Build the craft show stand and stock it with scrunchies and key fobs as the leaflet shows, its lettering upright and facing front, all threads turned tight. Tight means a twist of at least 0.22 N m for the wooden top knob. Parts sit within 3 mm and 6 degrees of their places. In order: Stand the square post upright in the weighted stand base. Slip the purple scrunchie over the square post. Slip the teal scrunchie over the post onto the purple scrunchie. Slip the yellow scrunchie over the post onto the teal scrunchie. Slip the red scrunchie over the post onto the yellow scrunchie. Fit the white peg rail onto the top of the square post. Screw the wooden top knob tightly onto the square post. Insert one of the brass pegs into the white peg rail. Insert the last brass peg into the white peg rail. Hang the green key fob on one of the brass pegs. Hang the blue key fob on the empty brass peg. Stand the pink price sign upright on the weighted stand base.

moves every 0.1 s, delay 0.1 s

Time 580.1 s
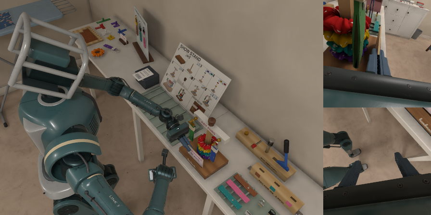C546 R498768398495587550599500510078e484691305 L533772434555528422418500442003e437732505

L498500503
L498500503
L498500502
L500500500
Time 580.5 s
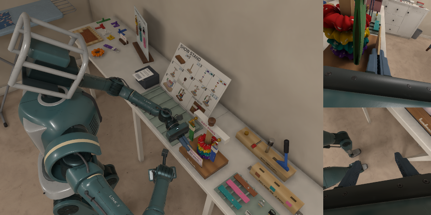C546 R498768398495587550599500510078e484691305 L532772435556528422418500442003e436732506

hold
hold
hold
hold
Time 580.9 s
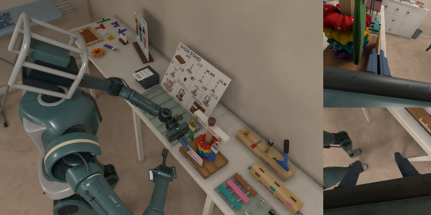C546 R498768398495587550599500510078e484691305 L532772434555528422418500442003e436732506

hold
hold
hold
hold
L500499501
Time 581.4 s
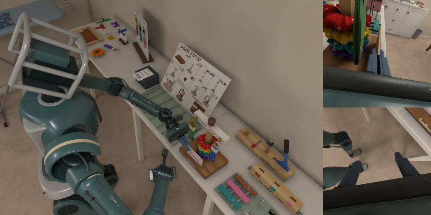C546 R498768398495587550599500510078e484691305 L532772434555528422418500442003e437732506

L499499502
L499500503
L498501504
L498501504
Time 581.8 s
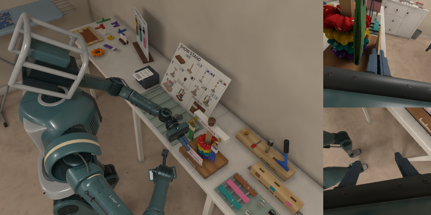C546 R498768398495587550599500510078e484691305 L532771435556527421418500442003e436733506

L500500500
hold
hold
hold
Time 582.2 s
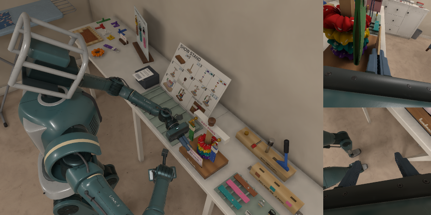C546 R498768398495587550599500510078e484691305 L532771435555528422418500442003e436732506

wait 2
L500501501
L500503502501500500500
L500504502502500501500
L500504501504500503500
L500504501504500503500
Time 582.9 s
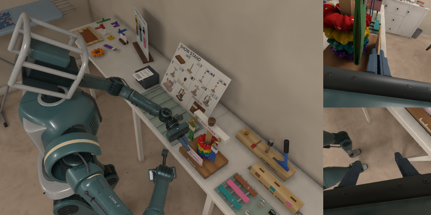C546 R498768398495587550599500510078e484691305 L532772434555531422418500442003e438731506

L500504501504500502500
L500505501
L500505501
L500505502501499501500
